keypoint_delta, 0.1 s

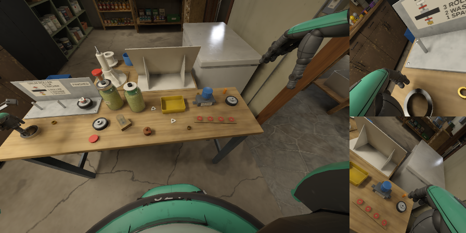R 277 176 287, 0 100 0, -10 0 100, 96, tips 15 -12 123, 21 106 124, 4 106 125, -13 107 122, -28 104 102. L -747 506 296, 0 100 0, 80 0 -61, 84, tips 15 3 125, 23 -96 126, 7 -96 126, -10 -40 66, -21 -39 59. Base. Camera 557, 1 81 59, 100 -1 0

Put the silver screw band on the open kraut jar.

R500500500 L500511500t500500500i500500500m500500500r500500499l500500500 B500500500
